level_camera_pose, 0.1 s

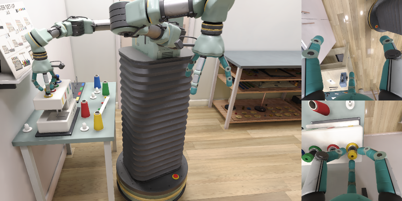R -495 446 959, 0 100 0, -46 0 -89, 34, tips 0 -25 146, 22 12 146, -22 13 146. L 178 256 637, 0 100 0, -46 0 89, 142, tips 0 82 147, 71 -41 147, -71 -41 147. Base. Camera 698, 2 46 89, 100 -3 0
R376611490500600500454500411034t500500500i500500500m500500500 L544564409500600500454500589142t500500500i500500500m500500500 B500500500

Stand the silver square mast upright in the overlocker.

R377606491500600500454500411034i501500500m501500501
